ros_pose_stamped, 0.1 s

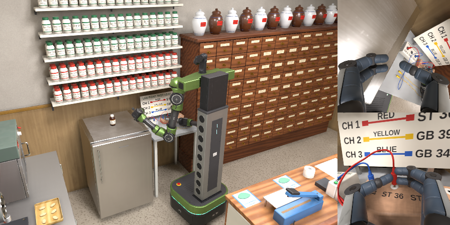R 620 -66 68, 100 1 4, 0 -100 5, 3, tips 0 -10 127, 12 10 130, -12 11 130. L 495 359 215, 65 -24 -73, 26 -83 50, 21, tips 0 20 130, 12 -18 130, -12 -18 131. Base. Camera -1659 1605 1385, 73 -54 -41, -60 -80 0
right_pose: {position: {x: 0.6204, y: -0.0659, z: 0.0677}, orientation: {x: 0.691, y: 0.019, z: 0.722, w: 0.015}}
right_gripper: {position: 0.0032}
right_thumb: {thumb_x: 0.0000, thumb_y: -0.0098, thumb_z: 0.1267}
right_index: {index_x: 0.0115, index_y: 0.0099, index_z: 0.1301}
right_middle: {middle_x: -0.0115, middle_y: 0.0111, middle_z: 0.1301}
left_pose: {position: {x: 0.4954, y: 0.3591, z: 0.2148}, orientation: {x: 0.905, y: 0.212, z: 0.309, w: 0.203}}
left_gripper: {position: 0.0207}
left_thumb: {thumb_x: 0.0000, thumb_y: 0.0196, thumb_z: 0.1296}
left_index: {index_x: 0.0115, index_y: -0.0184, index_z: 0.1303}
left_middle: {middle_x: -0.0115, middle_y: -0.0181, middle_z: 0.1306}
base: {forward: 0.0000, left: 0.0000, turn_left: 0.000}

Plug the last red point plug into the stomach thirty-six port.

right_pose: {position: {x: 0.6191, y: -0.0664, z: 0.0560}, orientation: {x: 0.693, y: 0.019, z: 0.721, w: 0.015}}
right_gripper: {position: 0.0000}
right_thumb: {thumb_x: 0.0000, thumb_y: 0.0012, thumb_z: 0.1194}
right_index: {index_x: 0.0115, index_y: -0.0007, index_z: 0.1234}
right_middle: {middle_x: -0.0115, middle_y: -0.0007, middle_z: 0.1235}
left_pose: {position: {x: 0.4957, y: 0.3591, z: 0.2144}, orientation: {x: 0.905, y: 0.212, z: 0.309, w: 0.203}}
left_gripper: {position: 0.0205}
left_thumb: {thumb_x: 0.0000, thumb_y: 0.0198, thumb_z: 0.1296}
left_index: {index_x: 0.0115, index_y: -0.0190, index_z: 0.1307}
left_middle: {middle_x: -0.0115, middle_y: -0.0184, middle_z: 0.1308}
base: {forward: 0.0001, left: 0.0000, turn_left: 0.000}
